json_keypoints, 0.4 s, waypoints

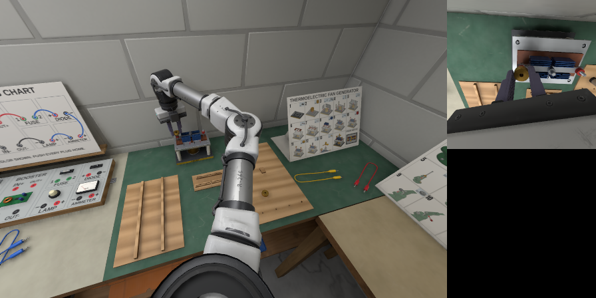R 861 108 142, -1 -1 -100, 39 -92 0, 26. Base. Camera 252 -12 590, 72 -11 -69, -15 -99 0
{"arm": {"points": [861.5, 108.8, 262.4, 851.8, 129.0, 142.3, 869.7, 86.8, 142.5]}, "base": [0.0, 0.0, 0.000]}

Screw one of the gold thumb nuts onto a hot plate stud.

{"arm": {"points": [861.6, 108.7, 259.1, 855.1, 125.2, 139.0, 866.3, 90.7, 139.2]}}
